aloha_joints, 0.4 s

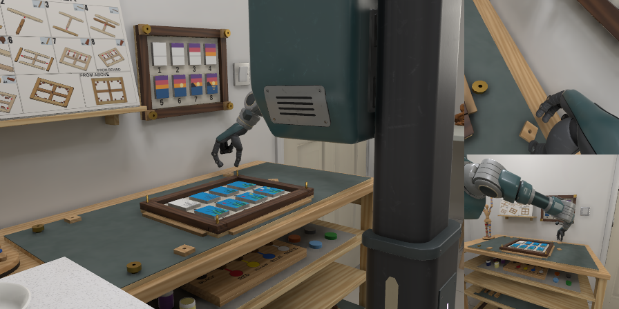R joints 63 52 -68 52 103 -51 -45, 661 -394 56, 0 0 -100, 86 52 0, 38, tips 14 20 124, 24 74 125, 6 73 126, -10 40 66, -21 39 60. Torso joints 702. Base. Camera -322 611 357, 68 -71 -19, -73 -69 -4
[1.108, 0.914, -1.183, 0.901, 1.790, -0.898, -0.783, 0.40, 0.014, 0.020, 0.124, 0.024, 0.074, 0.125, 0.006, 0.073, 0.126, -0.010, 0.040, 0.066, -0.021, 0.039, 0.060, 0.702, 0.000, 0.000, 0.000]

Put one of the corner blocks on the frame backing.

[1.100, 0.912, -1.187, 0.906, 1.781, -0.885, -0.767, 0.40, 0.015, 0.019, 0.124, 0.024, 0.074, 0.125, 0.006, 0.074, 0.126, -0.010, 0.041, 0.066, -0.021, 0.039, 0.060, 0.701, 0.000, 0.000, 0.000]
